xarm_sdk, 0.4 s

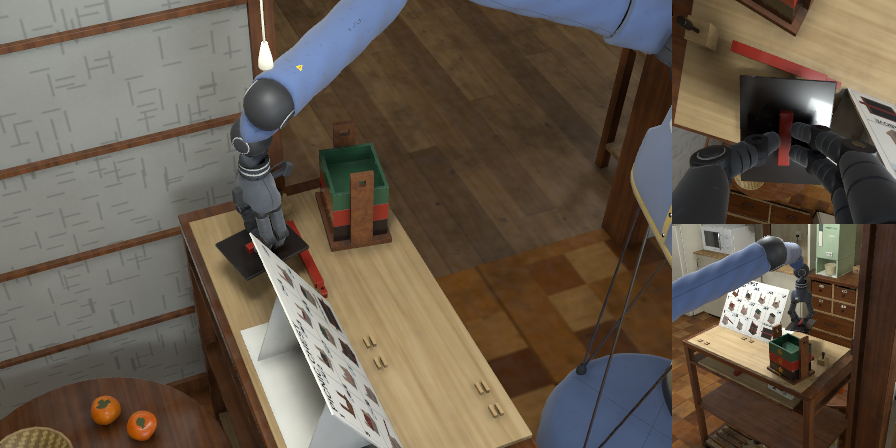R 961 -72 148, 0 0 -100, -50 86 0, 10, tips 0 -16 174, 15 17 176, -15 17 177. Base. Camera 951 1257 1478, -8 -71 -70, -99 12 -1
arm.set_servo_cartesian([960.7, -72.0, 148.0, -180.0, 0.3, -149.8])
arm.set_gripper_position(57)
arm.move_thumb(0.0, -15.9, 174.5)
arm.move_index(15.2, 17.0, 176.3)
arm.move_middle(-15.2, 16.8, 176.6)
base.move(0.0, 0.0, 0.0)

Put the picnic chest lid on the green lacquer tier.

arm.set_servo_cartesian([931.1, -108.7, 214.2, -180.1, -0.1, -133.9])
arm.set_gripper_position(0)
arm.move_thumb(0.0, 1.9, 166.4)
arm.move_index(15.2, 3.8, 171.2)
arm.move_middle(-15.2, 2.7, 171.2)
